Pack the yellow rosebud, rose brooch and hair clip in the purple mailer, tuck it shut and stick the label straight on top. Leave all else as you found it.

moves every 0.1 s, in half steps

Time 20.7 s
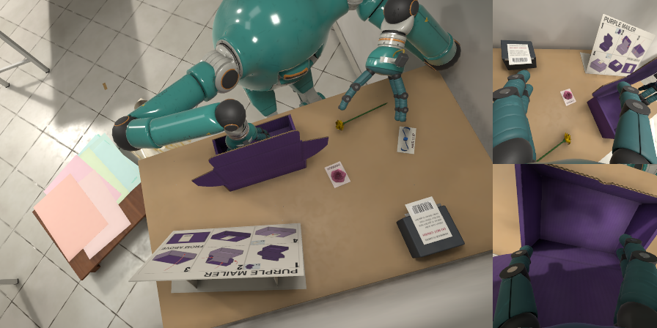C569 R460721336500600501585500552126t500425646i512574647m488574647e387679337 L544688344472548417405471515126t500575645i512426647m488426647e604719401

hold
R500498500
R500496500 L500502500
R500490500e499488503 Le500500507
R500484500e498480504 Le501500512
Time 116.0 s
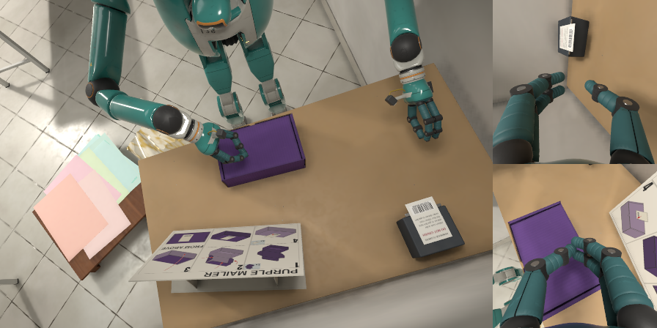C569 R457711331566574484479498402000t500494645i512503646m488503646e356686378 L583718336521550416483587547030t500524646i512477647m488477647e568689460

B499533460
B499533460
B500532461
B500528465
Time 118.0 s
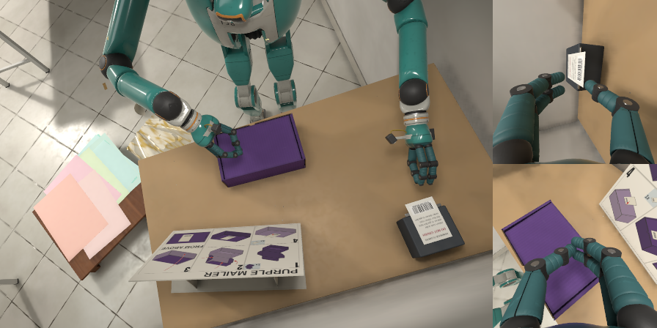C569 R453711333562574473461498408000t500494645i512503646m488503646e363686398 L578729308504533406492594533030t500524646i512477647m488477647e579699438

L497548456477502499500
L498536458484500499500
L499520460
L501512466497500499500
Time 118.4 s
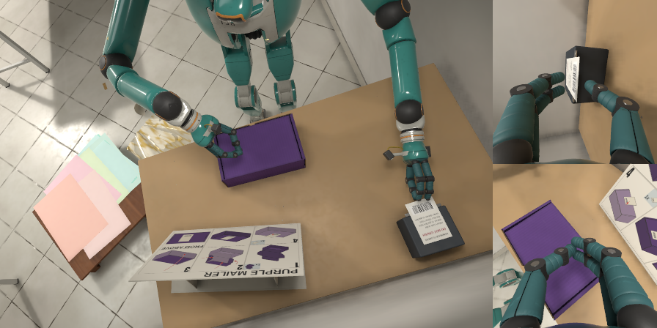C569 R453711333562574473461498408000t500494645i512503646m488503646e363686398 L578736299503524403494597523030t500524646i512477647m488477647e570704429

L500506476
L501506484
hold
hold
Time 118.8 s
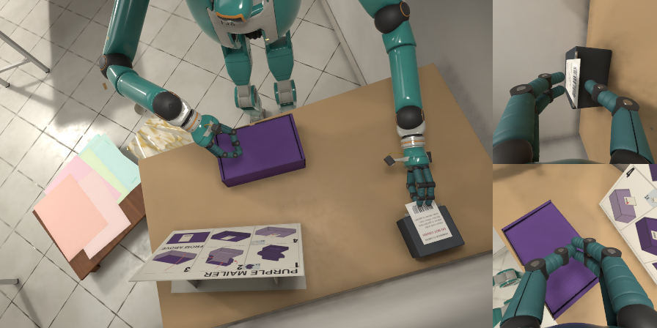C569 R453711333562574473461498408000t500494645i512503646m488503646e363686398 L578736296503523403493597523030t500524646i512477647m488477647e569702425

L500500500
hold
Lt500496500i500504500m500504500
L501502497t500495500i500505500m500505500
L499504496t500495500i500505500
Lt500495500i500505500m500505500
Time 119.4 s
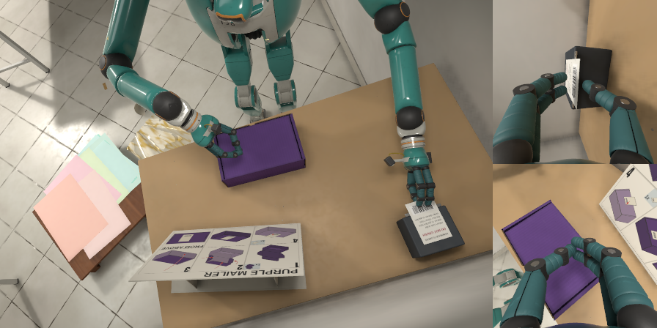C569 R453711333562574473461498408000t500494645i512503646m488503646e363686398 L578737296503523403493597523021t500520646i512481647m488481647e569701424

Lt500495500i500505500m500505500
Lt500495500i500505500m500505500
Lt500495500i500505500m500505500
Lt500495500i500505500m500505500
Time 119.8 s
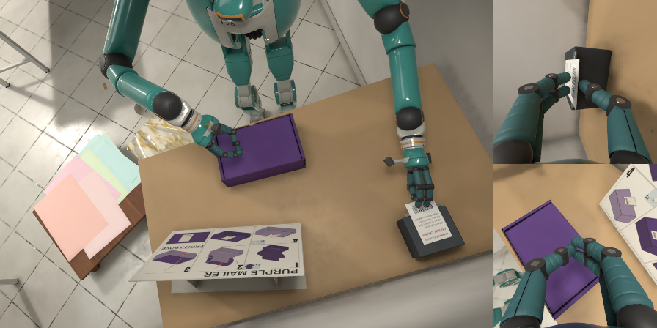C569 R453711333562574473461498408000t500494645i512503646m488503646e363686398 L578737296503524403493597523010t500514646i512487647m488487647e568701424

Lt500495500i500505500m500505500
Lt500495500i500505500m500505500
Lt500495500i500505500m500505500
Lt500496500i500505500m500505500
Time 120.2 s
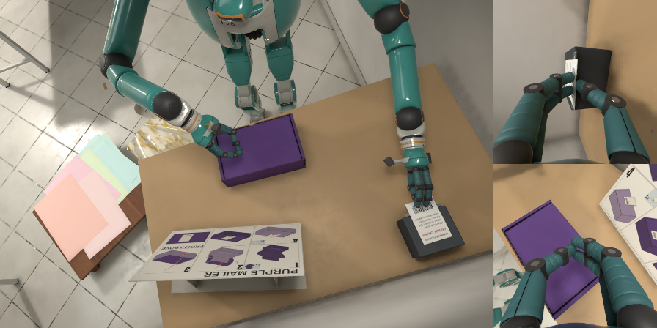C569 R453711333562574473461498408000t500494645i512503646m488503646e363686398 L578737296503524403493597523000t500508646i512492647m488491647e568701424

Lt500497499i500502499m500502499
Lt500496498i500503498m500503498
Lt500496497
R497502499 L502500499
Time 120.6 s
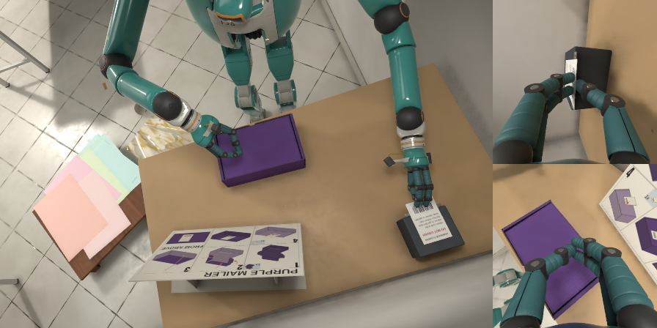C569 R453711333562574473461498408000t500494645i512503646m488503646e363686398 L578737296503523403494597523000t500508646i512493647m488492647e568701424

R490506500 L501496497
R483512500 L502488496i500502499
R476518500502500499500 L503474493
R472522498 L504464488
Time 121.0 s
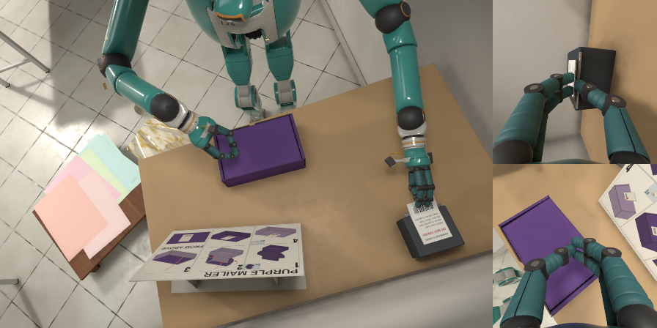C569 R450714333562574473461499408000t500494645i512503646m488503646e361687400 L578734295503524403493597523000t500507645i512492647m488493646e569700423

R472520498 L505452482i500503499
R476516500503500501500 L505442482t500497499i500504498
R486510500 L503436483i500505498
R494508502 L498432489501502502500i500503499m500502499
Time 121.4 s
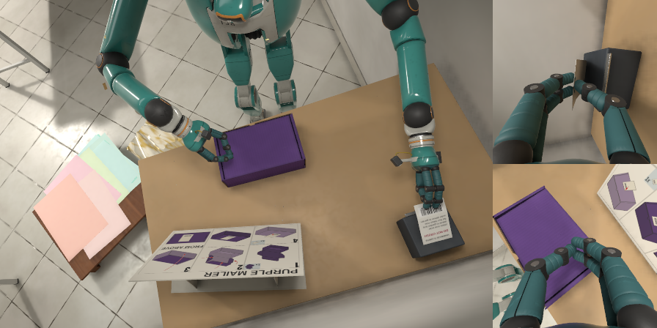C569 R445717333562574474461500408000t500494645i512503646m488503646e359688402 L579722291503523403493597523000t500507645i512493646m488493646e573695421

R498504501 L484434501506504501500i500502499m500503499
L466436514507504500500
L443446527510504500500
L426456537510506500500
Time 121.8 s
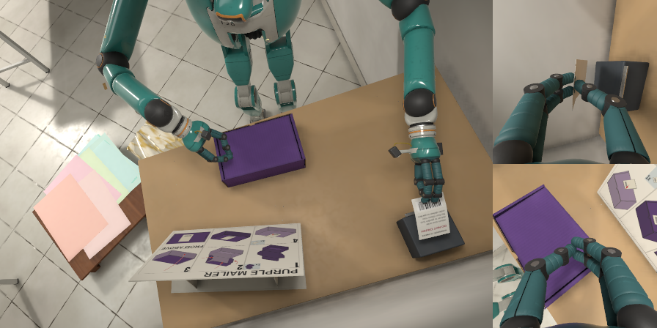C569 R445718333562574474461500408000t500494645i512503646m488503646e359688402 L572709294501528404493596528000t500507645i512493646m488493646e578690424

L413462543508504502500
R500500500 L408468546507502500500e499518516
L405472549506502501500
L405474549
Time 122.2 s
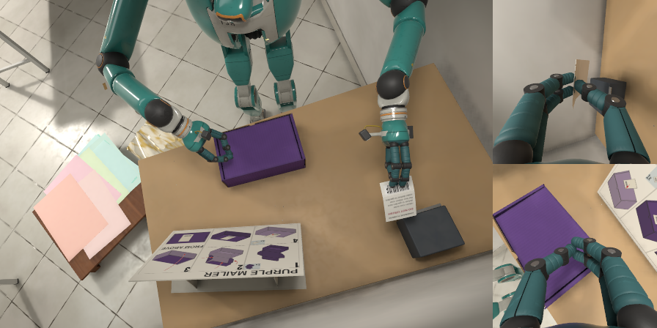C569 R445718333562574474461500408000t500494645i512503646m488503646e359688402 L552702303499534406494594534000t500507645i512493646m488493646e578694428

L405480549
L403484550
L401490551
L404494551
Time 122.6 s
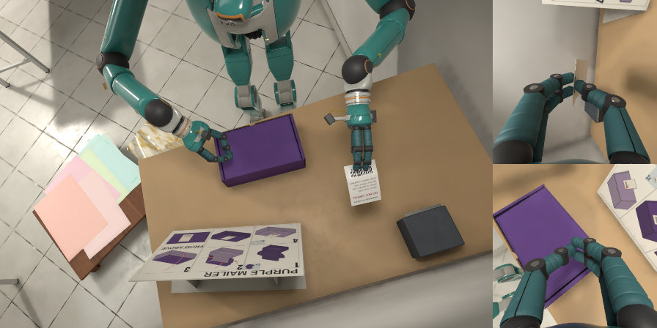C569 R445718333562574474461500408000t500494645i512503646m488503646e359688402 L532698313498534406493594534000t500507645i512493646m488493646e572702428

L403498553e458534495
L403502553e452534494
L403506553497502499500e446536496
L405512553e441540499
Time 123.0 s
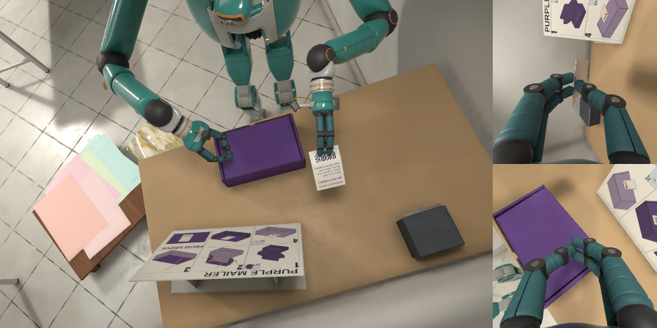C569 R445718333562574474461500408000t500494645i512503646m488503646e359688402 L511698325498533406493594533000t500507645i512493646m488493646e561710427

L407516552e438540502
L405520553498500501500t500498499m500504498e435538504
L407524555e435534508
L408526554497502499500
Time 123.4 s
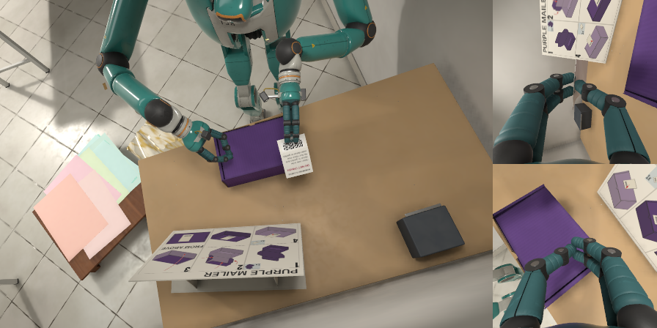C569 R445718333562574474461500408000t500494645i512503646m488503646e359688402 L490703336498532405493594532000t500507645i512493646m488493646e548718428

L410530552
L413534550498502501500
L420530546e445522519
L434528538
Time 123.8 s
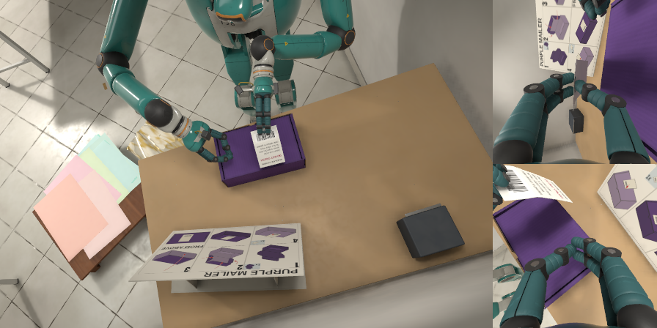C569 R445718333562574474461500408000t500494645i512503646m488503646e359688402 L471709346496530405493595530000t500507645i512493646m488494646e534724432

L455522526500502500500
L473514517
L488506508
L495502503
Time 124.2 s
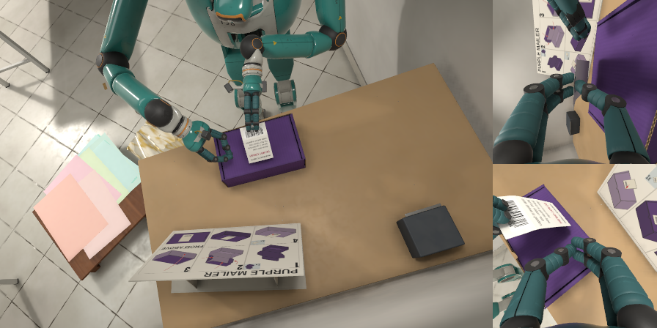C569 R445718333562574474461500408000t500494645i512503646m488503646e359688402 L464712350496530405494595530000t500507645i512493646m488494646e529725434

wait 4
R498500501
hold
hold
hold
R500500500500496500500 L499504498503500501500
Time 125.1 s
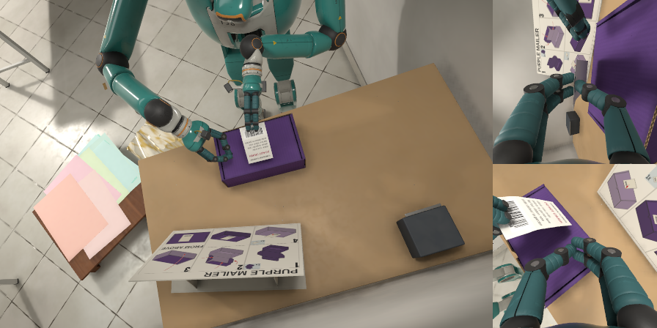C569 R445718333562574474461500408000t500494645i512503646m488503646e358688402 L464712351495530405494595530000t500507645i512493646m488494646e529725434

R500500500500492500500 L497506499504500499500
R500500500500484500500 L496510498507498500500
R497500499500476500500 L496514498509498499500
R497502499500470500500 L496520501512500499500
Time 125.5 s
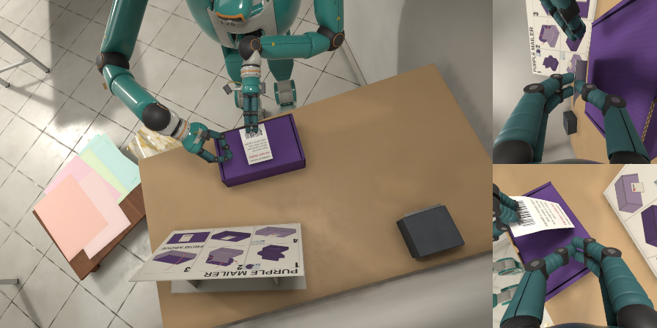C569 R444718333564574481472500404000t500494645i512503646m488503646e360687401 L464714350496535406494593535000t500507645i512493646m488494646e527725434

R500502500500466500500 L496524505513500501500
R510502500500466500500 L497526509517500503500
R520504501500468500500 L496528512521500505500
R531508503501472502500 L497528514523500506500e490502500
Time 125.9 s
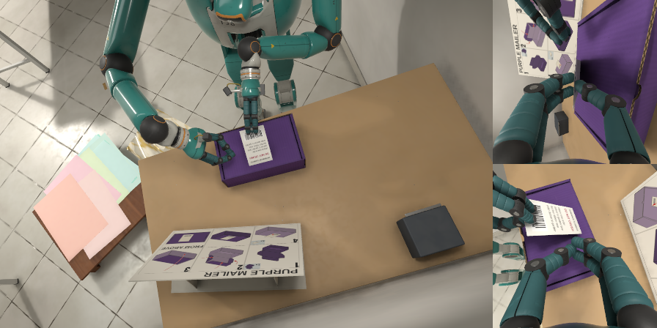C569 R446718334567574497496500400000t500494645i512503646m488503646e365686396 L463720352495546411492588546000t500507645i512493646m488494646e525726435

R542510500501478502500 L499530513528500505500e488500496
R549512500500482500500 L498524508526500506500e485498496
R553514500500482500500 L498520504523500506500
R554520501500484500500 L499516503517500503500
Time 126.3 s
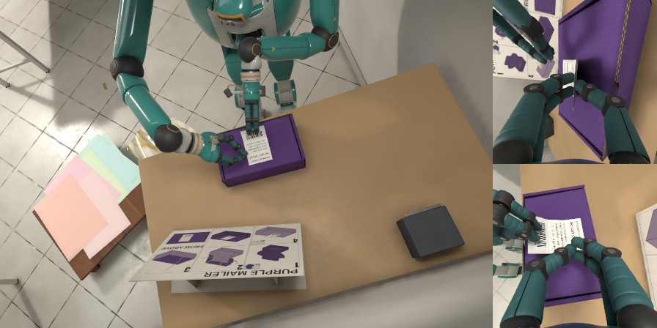C569 R456721334567574508512500401000t500494645i512503646m488503646e376685391 L462726354493561421488578562000t500507645i512493646m488494646e523726434

R553524503500488500500 L501510502511500502500
R544528504500492500500 L500506500
R532530504500494500500 L500502500503500501500
R519528504
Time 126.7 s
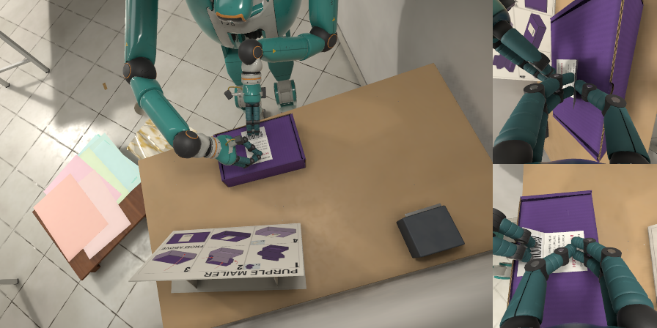C569 R466727335566574513519501402000t500494645i512503646m488503646e385686389 L462728355492565425487574566000t500507645i512493646m488494646e522726434

R508522502
R503516501
R500514500
hold
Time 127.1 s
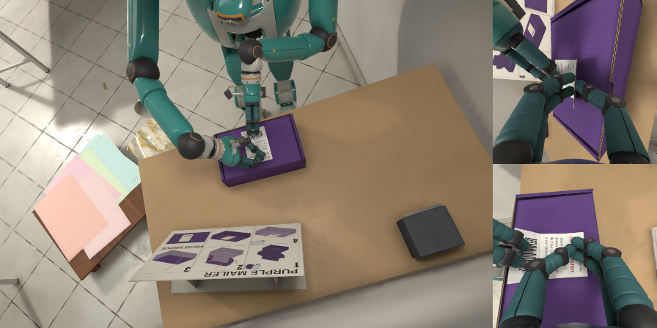C569 R467729335566574513519500402000t500494645i512503646m488502645e386687390 L462727355492565425487574566000t500507645i512493646m488494646e522726434

Rm500501501
Rm500501501
hold
hold
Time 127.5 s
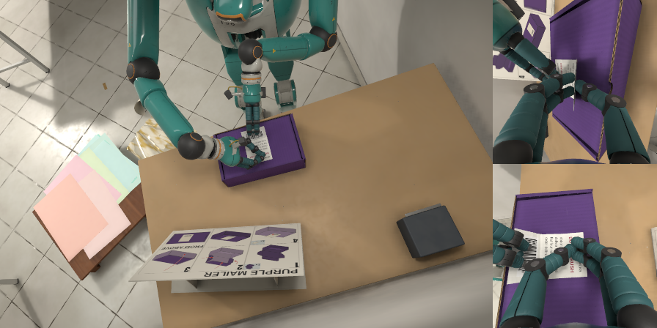C569 R467729335566574513519500402000t500494645i512503646m488501644e386687390 L462728355492565425487574566000t500507645i512493646m488494646e522726434

hold
L501496497
hold
hold
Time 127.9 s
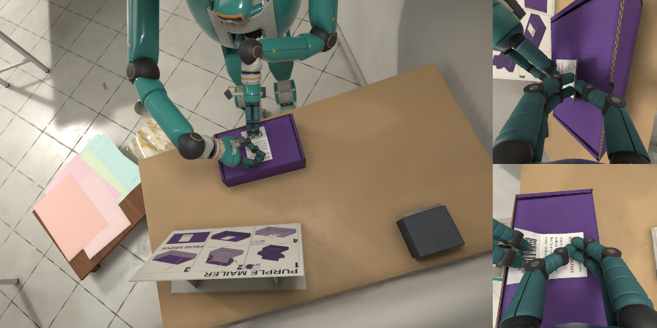C569 R467729335566574513519500402000t500494645i512503646m488501644e386687390 L462727354492565425487574566000t500507645i512493646m488494646e522726434

hold
L499498498503500501500t500499500i500501500m500502499
L501498497508500502500t500499500i500501500m500501500
R498514504 L499498496517500503500t500502500i500498500m500498500
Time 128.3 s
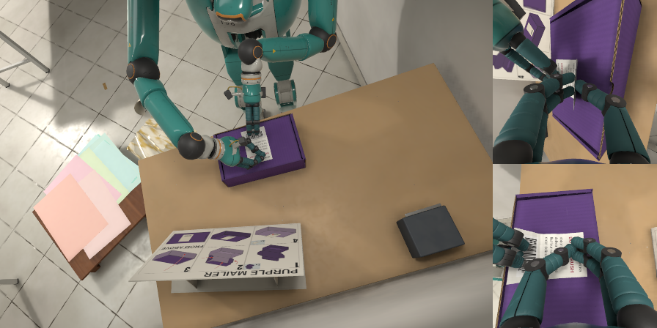C569 R467729335566574513519500402000t500494645i512503646m488501644e386687390 L462727354492567427487572568000t500508645i512492646m488493646e521726433

L501498494522500504500t500503500i500497500m500497500
Rt500501499 L501498494528500505500t500504500i500495500m500496500
R498516501 L502498492532500507500t500509500i500492500m500492500
L502500492533500506500t500510500i500493500m500492500
